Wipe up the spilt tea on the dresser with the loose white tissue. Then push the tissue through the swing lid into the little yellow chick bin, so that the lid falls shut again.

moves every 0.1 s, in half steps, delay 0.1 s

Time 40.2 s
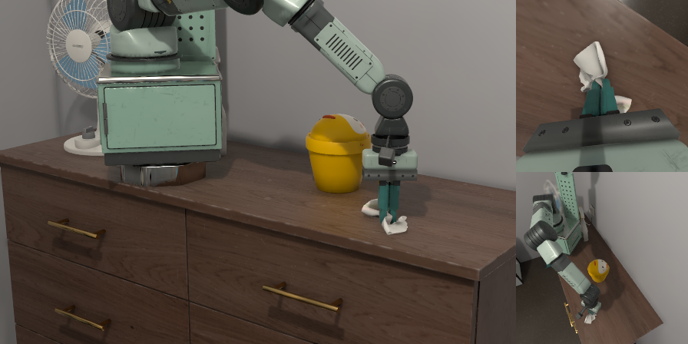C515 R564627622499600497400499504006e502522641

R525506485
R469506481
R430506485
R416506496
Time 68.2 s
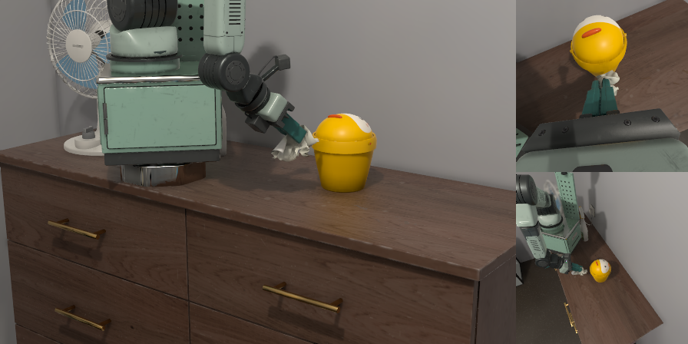C515 R521596664562564546560500420006e483478649

hold
hold
hold
hold
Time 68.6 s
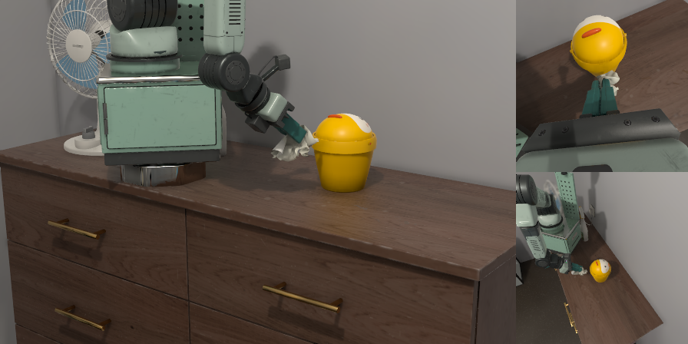C515 R521596664562564546560500420006e483478649

hold
hold
hold
hold
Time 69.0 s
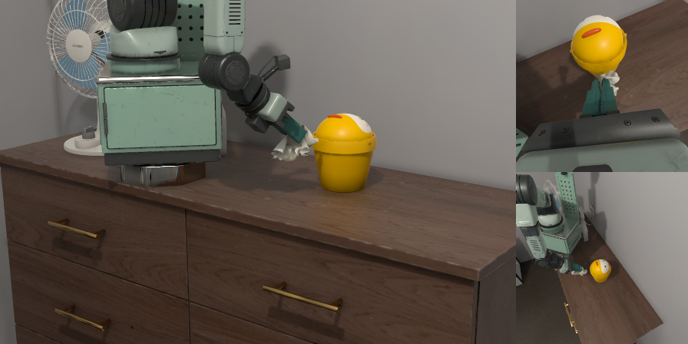C515 R521596664562564546560500420006e483478649

hold
hold
hold
hold
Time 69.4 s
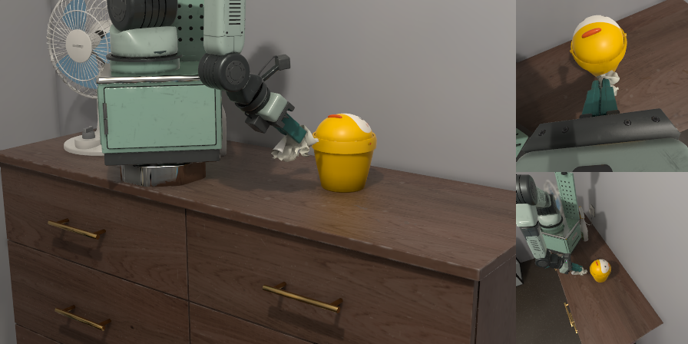C515 R521596664562564546560500420006e483478649

hold
hold
hold
hold
